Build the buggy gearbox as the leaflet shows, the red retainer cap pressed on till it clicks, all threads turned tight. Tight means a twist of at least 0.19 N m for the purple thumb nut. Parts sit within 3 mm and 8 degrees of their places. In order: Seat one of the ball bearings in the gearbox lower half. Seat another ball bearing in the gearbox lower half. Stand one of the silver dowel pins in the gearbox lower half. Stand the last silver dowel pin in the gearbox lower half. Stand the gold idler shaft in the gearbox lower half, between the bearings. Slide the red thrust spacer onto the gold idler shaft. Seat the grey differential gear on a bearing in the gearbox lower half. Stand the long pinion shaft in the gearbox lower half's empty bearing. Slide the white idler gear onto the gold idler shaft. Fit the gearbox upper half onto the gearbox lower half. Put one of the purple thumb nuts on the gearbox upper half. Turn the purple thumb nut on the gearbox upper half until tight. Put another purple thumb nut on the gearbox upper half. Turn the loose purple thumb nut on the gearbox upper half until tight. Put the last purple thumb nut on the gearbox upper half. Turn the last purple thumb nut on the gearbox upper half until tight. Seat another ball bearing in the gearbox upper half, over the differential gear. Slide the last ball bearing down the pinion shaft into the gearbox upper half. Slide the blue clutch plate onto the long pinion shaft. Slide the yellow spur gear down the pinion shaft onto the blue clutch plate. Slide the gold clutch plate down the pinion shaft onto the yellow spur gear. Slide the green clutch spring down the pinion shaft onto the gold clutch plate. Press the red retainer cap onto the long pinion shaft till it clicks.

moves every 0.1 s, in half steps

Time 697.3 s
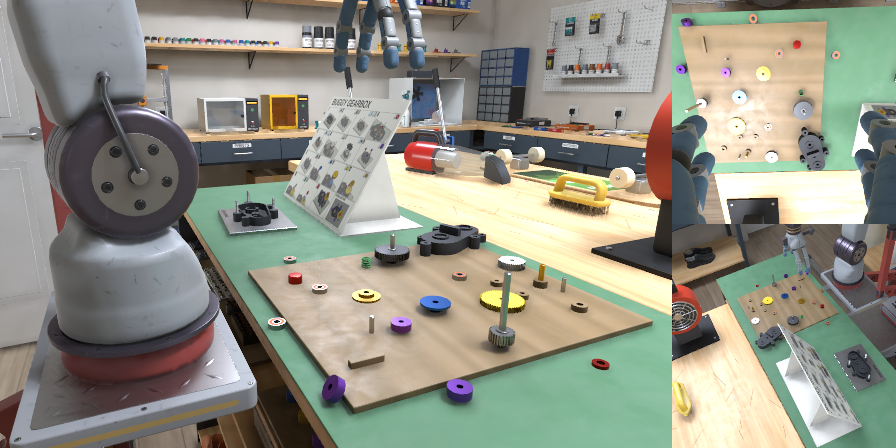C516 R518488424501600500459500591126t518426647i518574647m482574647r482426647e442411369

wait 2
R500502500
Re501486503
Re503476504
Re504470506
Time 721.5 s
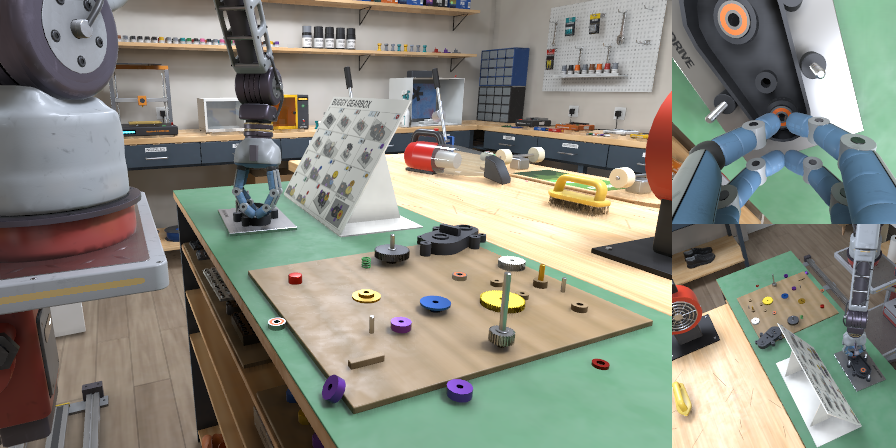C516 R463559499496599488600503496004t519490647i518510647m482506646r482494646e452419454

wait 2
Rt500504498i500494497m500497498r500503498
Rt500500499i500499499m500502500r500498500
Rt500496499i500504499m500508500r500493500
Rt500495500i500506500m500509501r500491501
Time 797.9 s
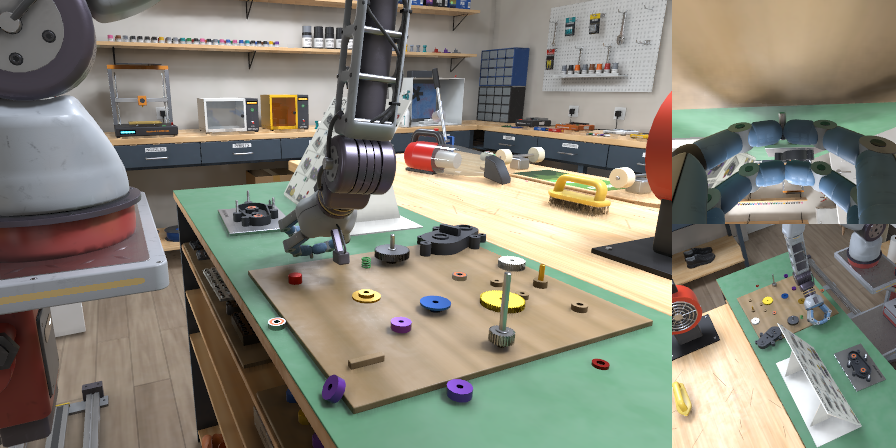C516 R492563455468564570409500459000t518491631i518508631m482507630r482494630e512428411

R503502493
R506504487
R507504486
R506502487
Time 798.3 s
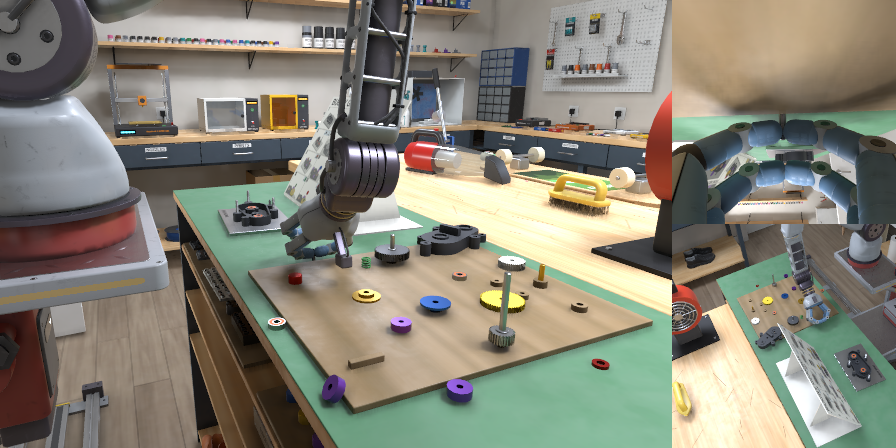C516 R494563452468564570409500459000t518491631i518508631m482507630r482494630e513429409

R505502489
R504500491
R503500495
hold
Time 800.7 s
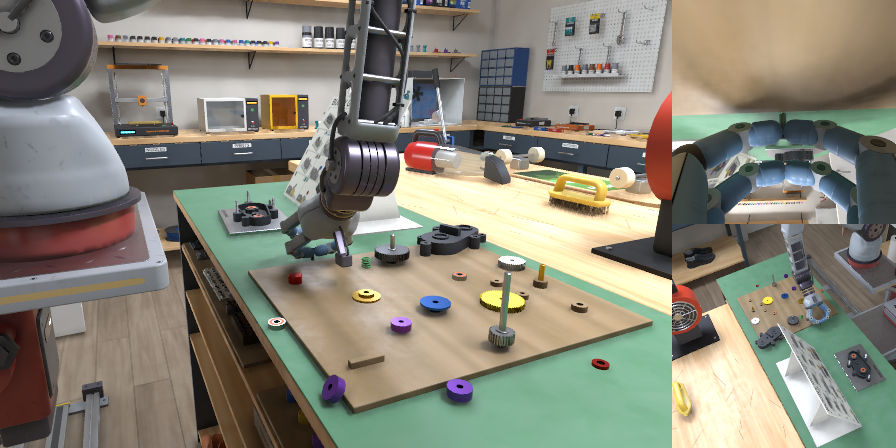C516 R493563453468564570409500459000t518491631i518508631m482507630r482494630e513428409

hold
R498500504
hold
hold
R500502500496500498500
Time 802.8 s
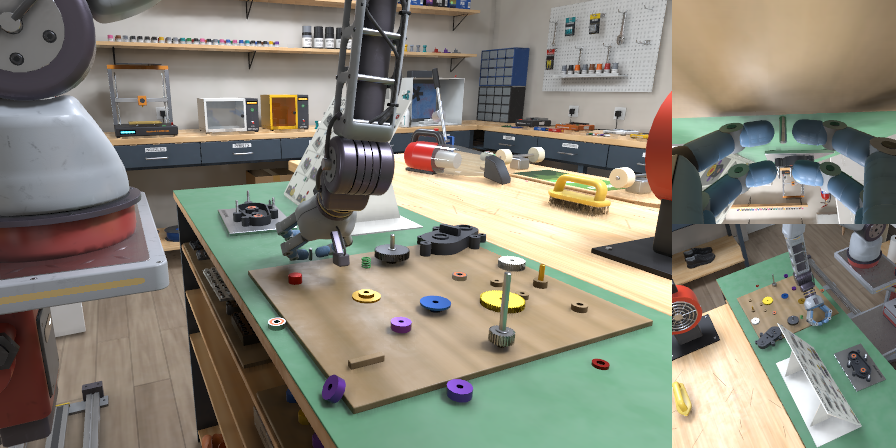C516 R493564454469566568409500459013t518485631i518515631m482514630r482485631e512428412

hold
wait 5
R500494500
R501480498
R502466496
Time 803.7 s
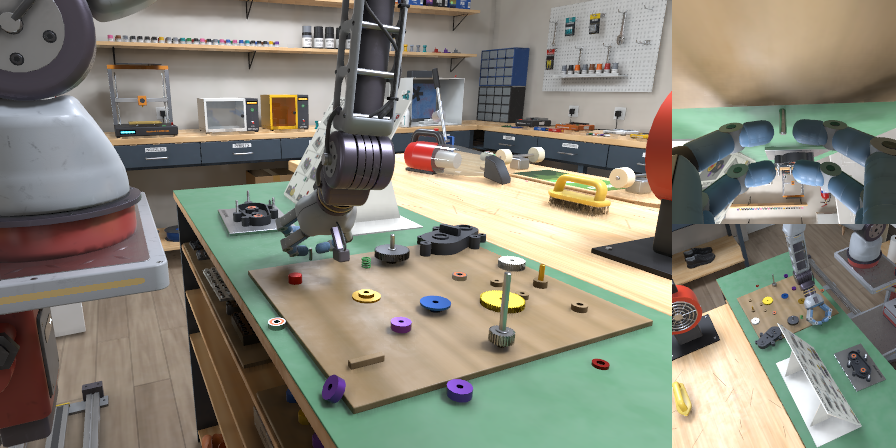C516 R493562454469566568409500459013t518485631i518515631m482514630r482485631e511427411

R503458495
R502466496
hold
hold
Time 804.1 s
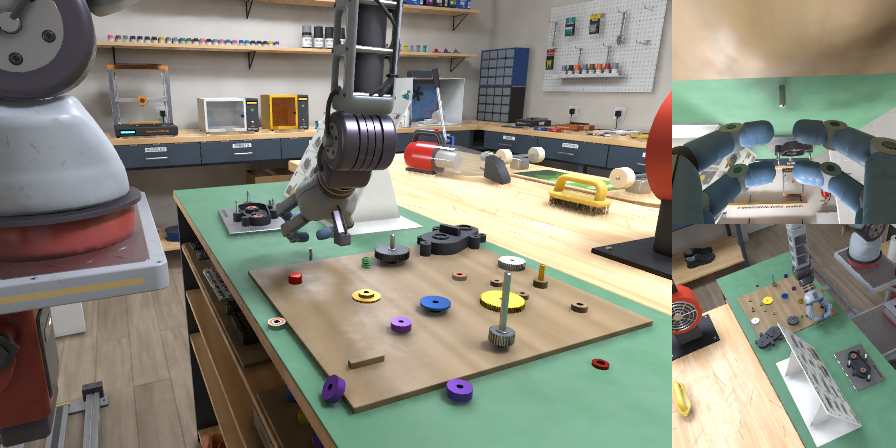C516 R493556453469566568409500459013t518485631i518515631m482514630r482485631e507420408

R500500500
hold
Rt500497502i500503502m500503502r500498502
Rt500485511i500515511m500515511r500486511
Rt500466517i500536518m500536518r500464518
Rt500454513i500548514m500548514r500452514
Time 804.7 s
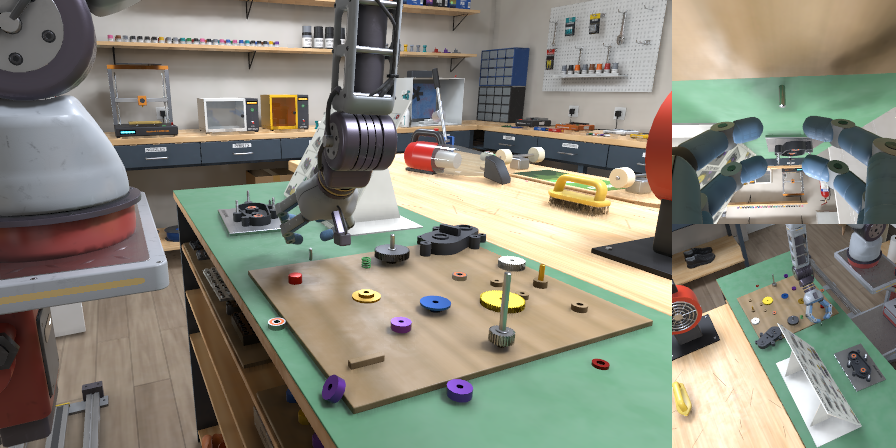C516 R493556453469566568409500459044t518469642i518530642m482530642r482471642e507420408

Rt500461505i500543505m500543505r500457505
Rt500476499i500527498m500527498r500473498
Rt500487498m500512498
Rt500494499
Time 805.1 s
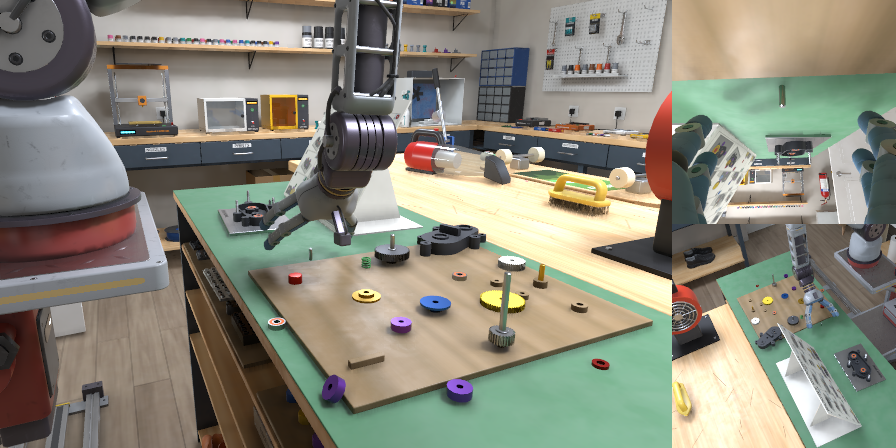C516 R493556453469566568409500459126t518429647i518573647m482573647r482427647e507420408

hold
hold
R498494504485500495500t500508500i500497500m500496500r500503500
R497488505469500487500t500512500i500493500m500493500r500507500
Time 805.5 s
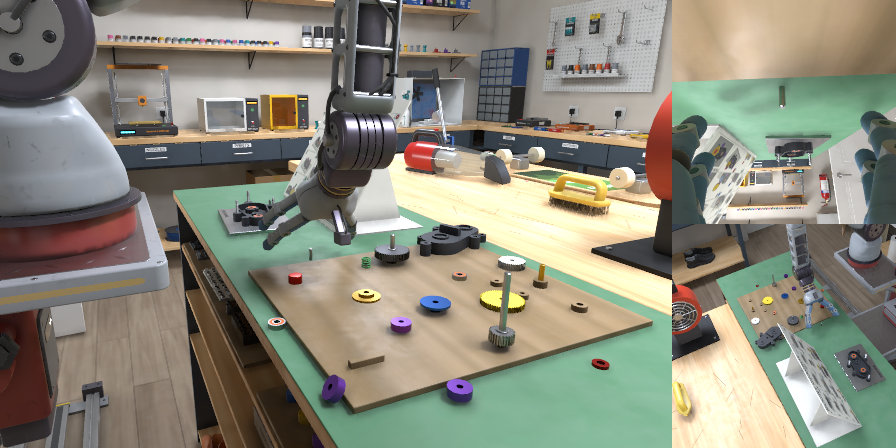C516 R493556453470569566409499459126t518428647i518573647m482573647r482427647e505418409

R493488510454498480500t500511500i500490500m500491500r500510500
R493496510443498475500t500508500i500490500m500490500r500510500
R493496510444494473500t500506500i500490500m500490500r500510500
R497496507460484476500t500505500i500490500m500489500r500510500
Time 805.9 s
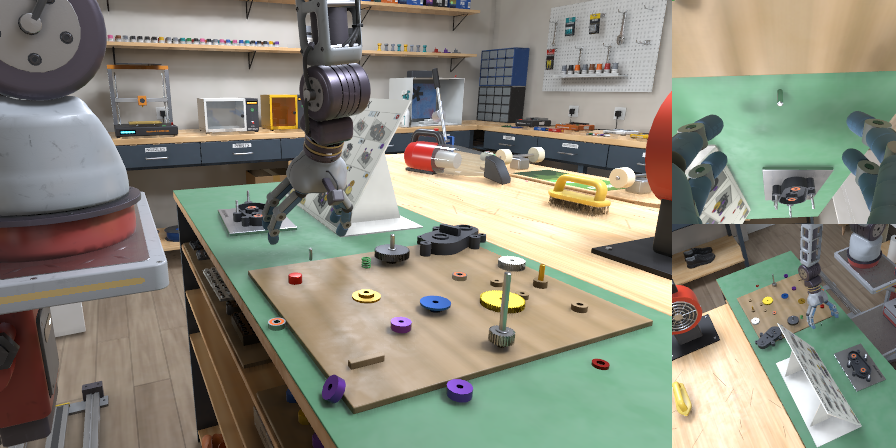C516 R492555455482591536410499457103t518441647i518561647m482560647r482440647e486406418

R500500504473474482500t500504500i500489500m500489500r500511500
R496500503478472485500t500505500i500489500m500489500r500511500
R494500504478472485500t500506500i500489500m500489500r500511500
R495500502480464486500t500507500i500489500m500489500r500511500
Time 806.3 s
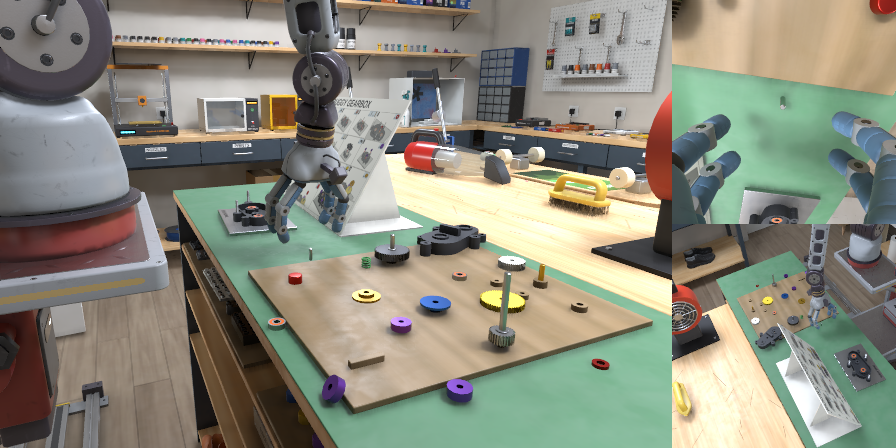C516 R491555455488598517419500441084t518448647i518548647m482547647r482453647e478404423

R495498497487440489500t500508500i500489500m500489500r500511500
R493494492495414493500t500508500i500489500m500489500r500512500
R493492488500400500500t500508500i500489500m500488500r500512500
R495492487501396507500t500508500i500488500m500488500r500512500
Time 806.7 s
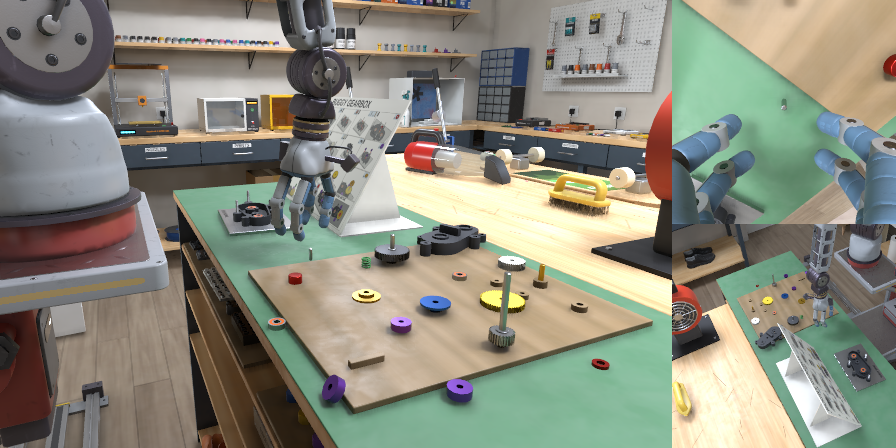C516 R490554453488599505463500407061t518457647i518535647m482534647r482466647e475403425

R500492487500396509500t500509500i500488500m500488500r500512500
R502492487499394511500t500510499i500488499m500488499r500512499
R503492488497394510500t500511500i500489500m500492500r500508500
R507494490497396510500t500511500i500494500m500494500r500506500
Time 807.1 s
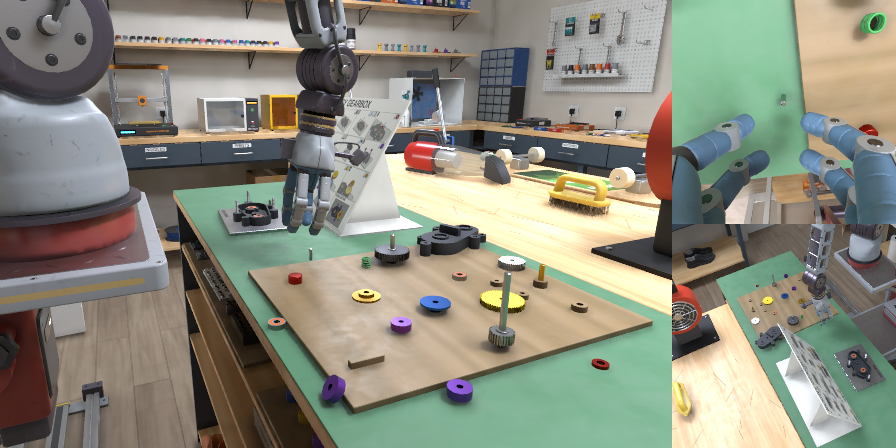C516 R490552450482598492538500408035t518469647i518521647m482521647r482480647e476404426

R507498490496404509500t500511500i500495500m500495500r500504500
R508504493495414506500r500503500
R506506496496432505500t500506500
R505506498496454503500t500501499i500498499m500498499r500502499
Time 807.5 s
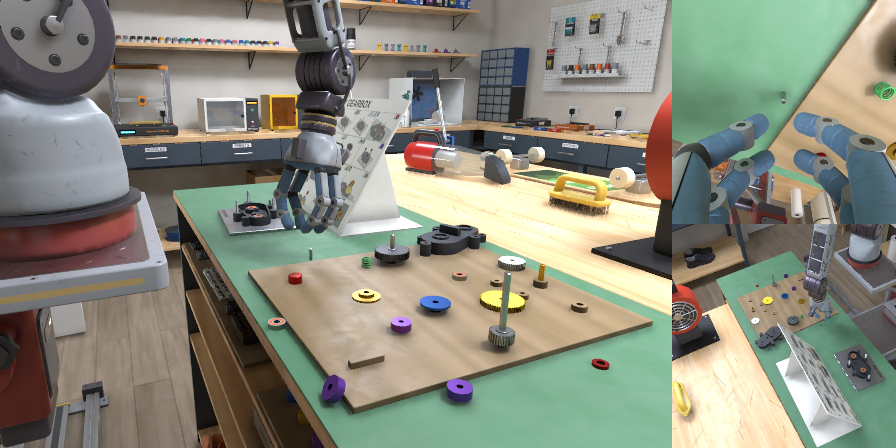C516 R492552448487597479585500447019t518481647i518516647m482516647r482483647e475406430

R503504499497478501500t500504499i500494498m500495498r500506498
Rt500502500i500501500m500501500r500501500
Rt500502499i500498499m500497499r500503499
R500500500500500500500t500502499i500498499m500497499r500503499
R500502500t500501501i500502501m500502501r500498501
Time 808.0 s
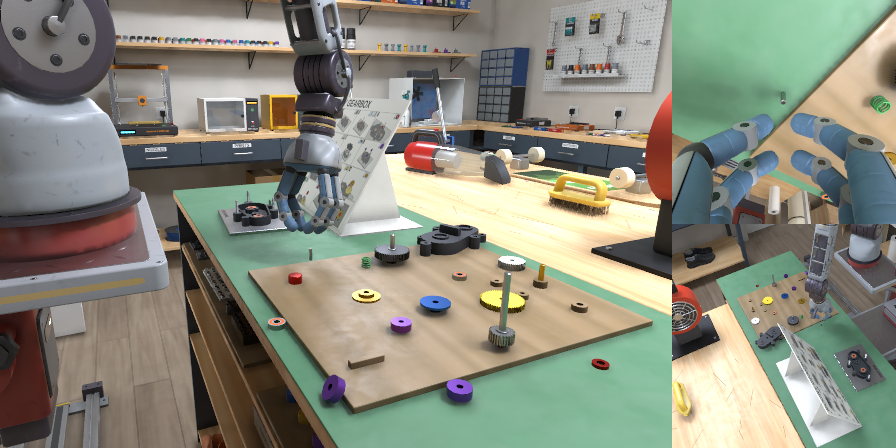C516 R492553448488597477590500456013t518484645i518513645m482513645r482488645e474407431

R500512500t500500501
R500524500
R500536500
R500540500r500499500
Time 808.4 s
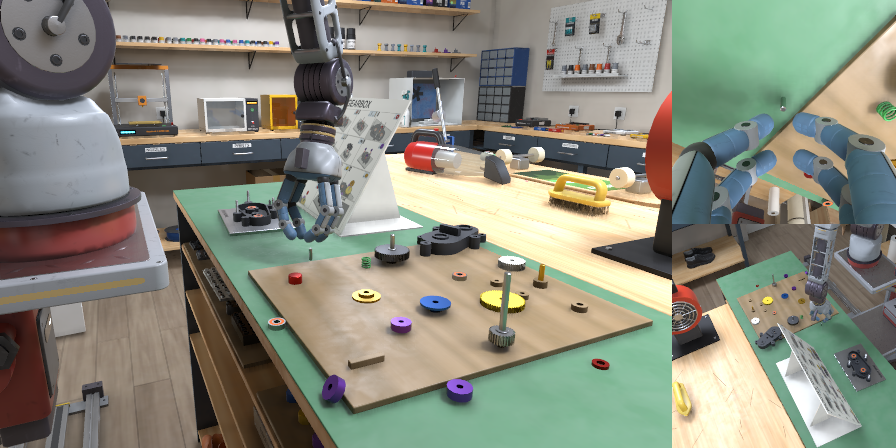C516 R492557448488597477590500456015t518484646i518516647m482516647r482485647e476410433

R501534498
R499524497
R498512499
hold
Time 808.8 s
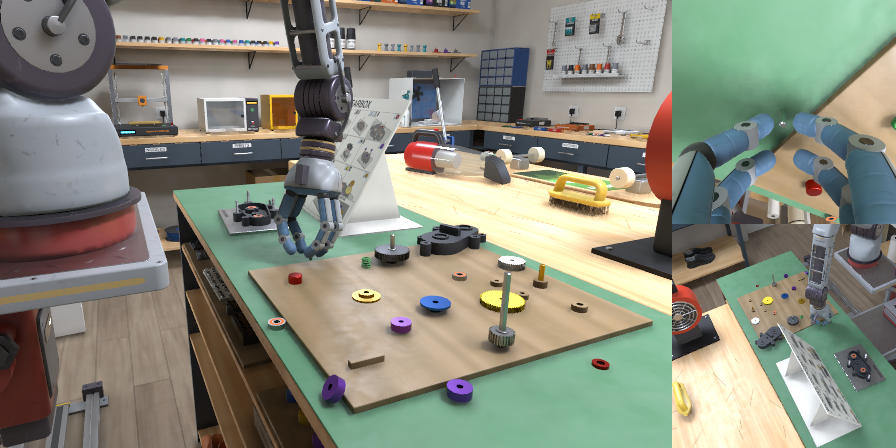C516 R492563448488596477590500456015t518484646i518516647m482516647r482484647e479414436

hold
Ri500499500m500499500r500501500
Rt500503500i500496500m500496500r500504500
Rt500505500i500495500m500495500r500505500
Ri500495500m500495500r500505500
Rt500505500i500494500m500495500r500505500
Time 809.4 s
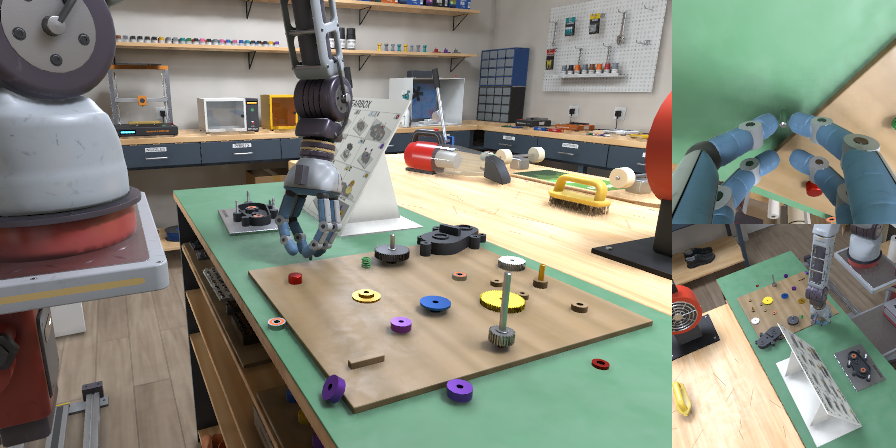C516 R492563448488597477590500456007t518488646i518512647m482512647r482488647e479414436

Rt500505500i500494500m500495500r500505500
Rt500505500i500494500m500495500r500506500
Rt500501499i500496498m500498499r500502499
Rt500504498i500491496m500494497r500506497
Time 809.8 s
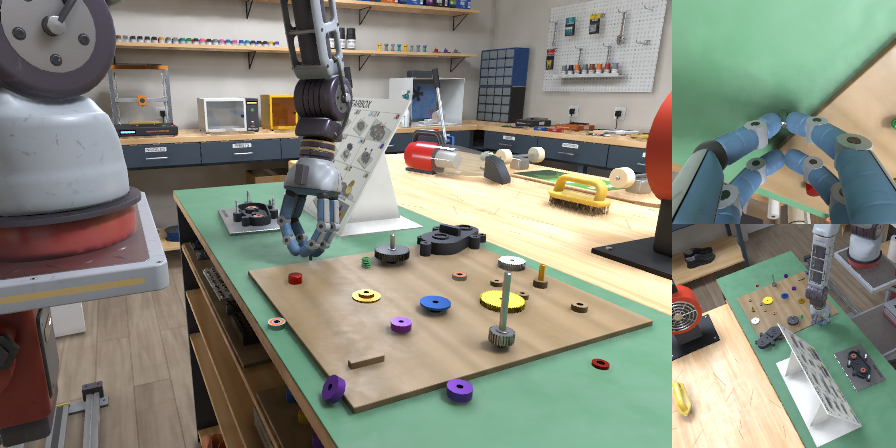C516 R492563448488597477590500456002t518491647i518509648m482507647r482493647e479414436

Rt500508496i500487493m500489494r500510494
Rt500510495i500486493m500488494r500512494
R502496501t500511495
R502488501
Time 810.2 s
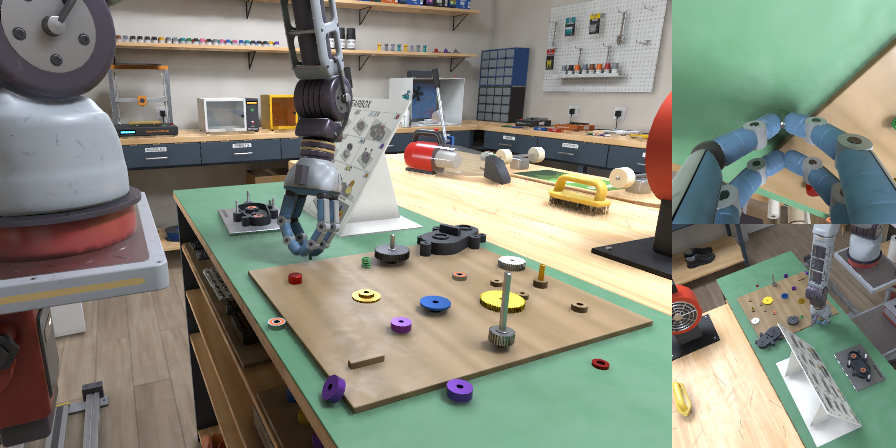C516 R492563448488597477590500456001t518491646i518508647m482506646r482494645e479414436

R500480500t500510496
R498474499
R500478500
hold
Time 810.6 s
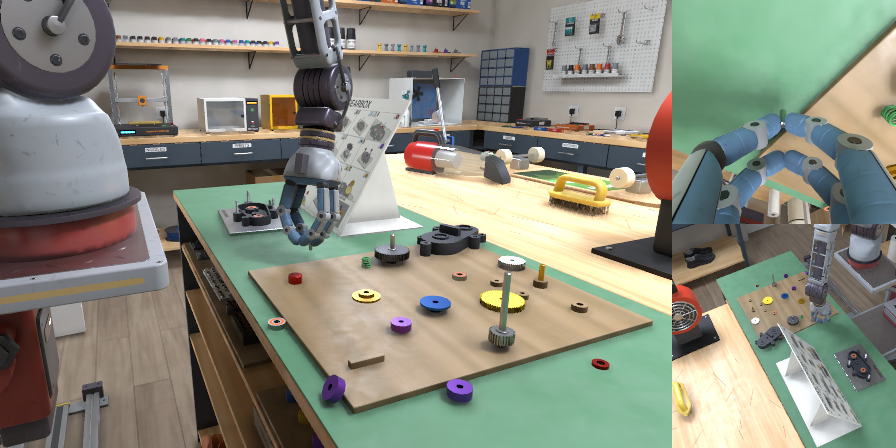C516 R492558448489597477590500456001t518491647i518508647m482506646r482494645e477410433

hold
hold
R495480506
R484460519
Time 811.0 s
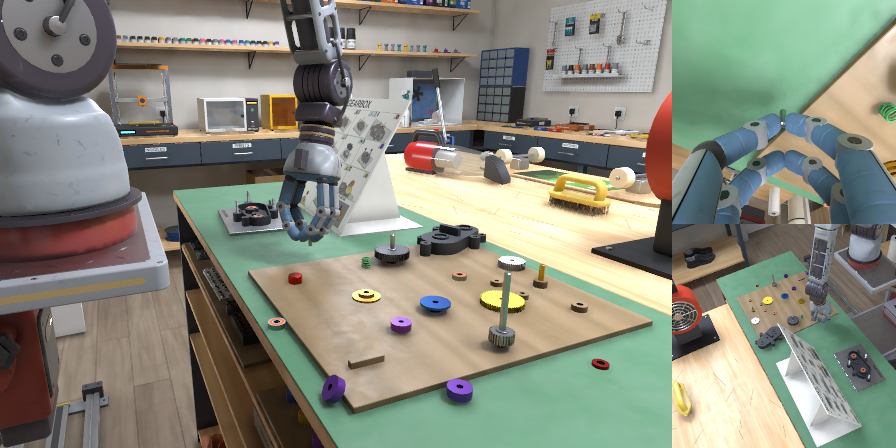C516 R491555449488597477590500456001t518491647i518508647m482506646r482494645e476409433

R464452547
R444460575
R424474597
R417486607
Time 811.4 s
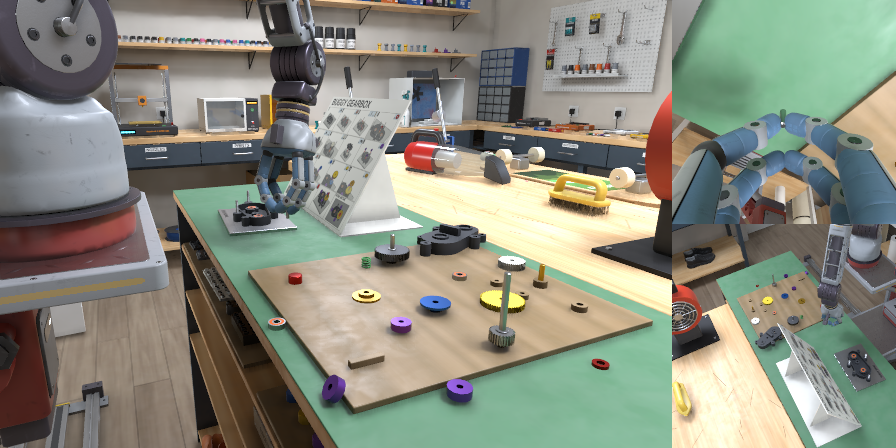C516 R479548465489597477590500456001t518491647i518508647m482506646r482494645e465406436

R413498611501502503500
R414504609
R419512603
R429518592
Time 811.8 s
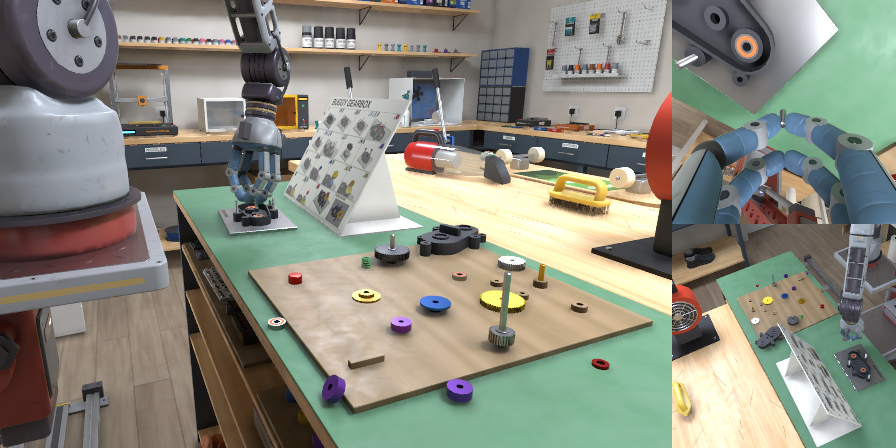C516 R461549487488596477590500456001t518491647i518508647m482506646r482494645e453411447

R451528565
R471532537
R489522514501502503500
hold
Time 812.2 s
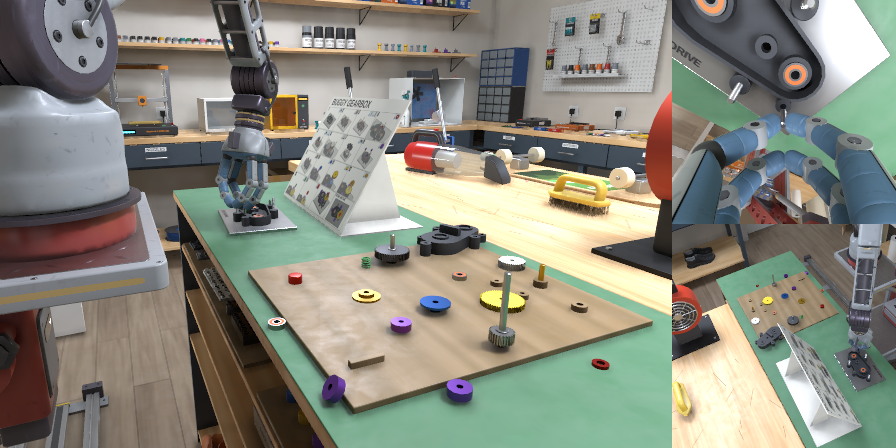C516 R455554495487596477590501455001t518491647i518508647m482506646r482494645e450418454

R502500501
hold
R500502500
R501506498
R499510497
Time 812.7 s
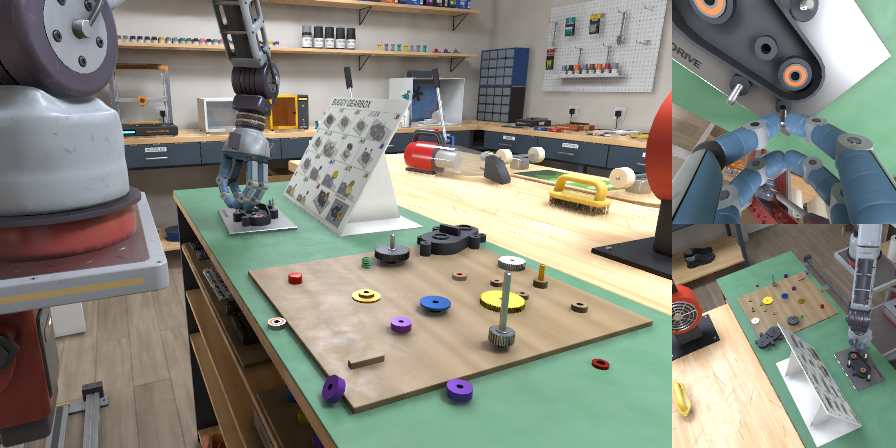C516 R455554495487596477589502455001t518491647i518508647m482506646r482494645e450418454

R500512500
R500512500
hold
hold
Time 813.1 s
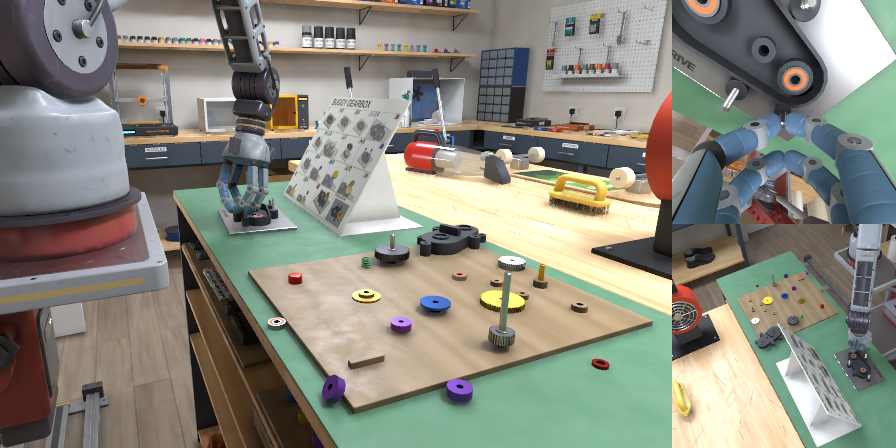C516 R455556494487596477589502455001t518491647i518508647m482506646r482494645e450420455

hold
R500508500
R500514500
hold
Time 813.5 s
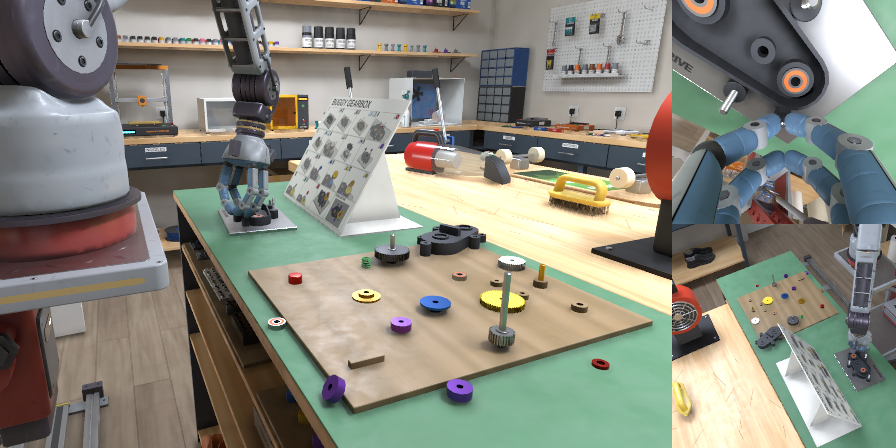C516 R455558494487596477589502455001t518491647i518508646m482506646r482494645e450420456

R500504500t500510495i500488495
hold
hold
Rt500505498i500494498m500494498r500506498
Rt500500501i500499500m500499500r500501500
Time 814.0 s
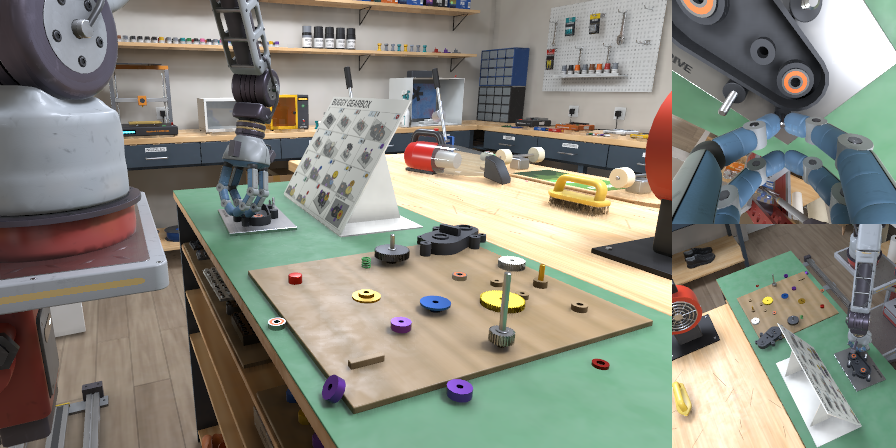C516 R455558494487596477589502455001t518490647i518507646m482506646r482494646e450420456

Rt500499500i500501500m500501500r500499500
hold
Rt500500499i500502500m500501499r500499499
R500504500i500503501
Rt500496500i500507501m500505500r500495500
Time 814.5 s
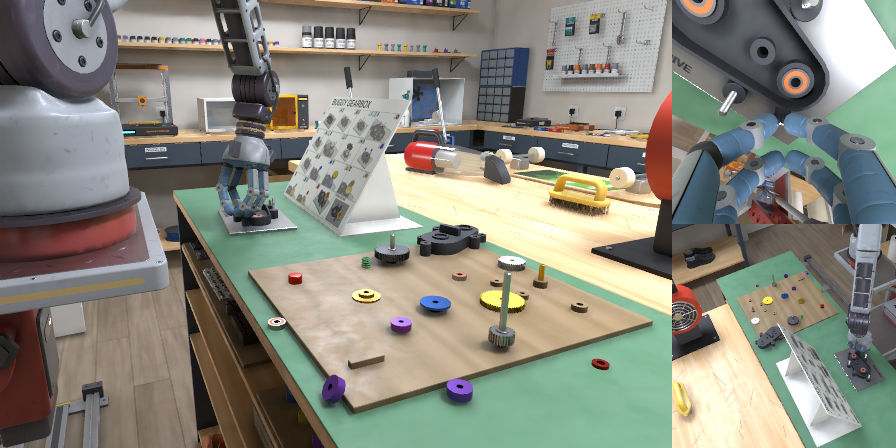C516 R455558494487596477589502455004t518488647i518508645m482508645r482492645e450420456

Rt500493500i500511502m500508501r500492501
Ri500513502r500492501
Rt500498500i500507501m500505501
Ri500501500
